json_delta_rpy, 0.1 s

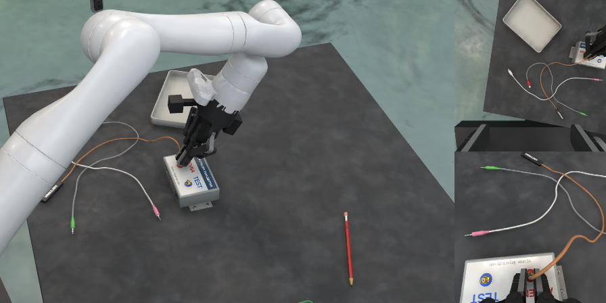R 554 -168 909, -48 14 -86, 29 96 -1, 8. L 458 39 1180, 0 0 -100, 0 -100 0, 85. Camera 37 -1129 1903, 40 63 -67, 86 -51 4

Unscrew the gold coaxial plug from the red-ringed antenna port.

{"right": {"rotation": {"roll": 0.1, "pitch": 0.0, "yaw": 0.4}, "grip": 0.07}}
